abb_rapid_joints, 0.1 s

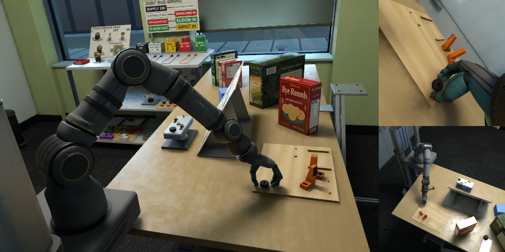R joints 30 44 -26 99 -11 8 44, 361 -428 23, 0 0 -100, 22 -97 0, 36, tips 12 15 104, 20 64 105, 5 63 105. Torso joints 469. Base. Camera -431 -480 586, 86 30 -41, 29 -95 -9
MoveAbsJ [30.1,43.9,-25.8,99.3,-11.4,7.9,43.8], vmax, fine, tool0;
g_MoveTo 35.8;
Set_thumb [12.3,15.2,104.0];
Set_index [20.2,63.6,104.9];
Set_middle [4.9,63.5,104.9];
Set_torso [469.5];
Set_base [0.0,0.0,0.0];

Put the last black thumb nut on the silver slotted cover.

g_MoveTo 27.8;
Set_thumb [13.2,19.4,104.0];
Set_index [20.2,60.3,104.9];
Set_middle [4.9,60.2,105.0];
Set_base [0.0,0.1,0.0];
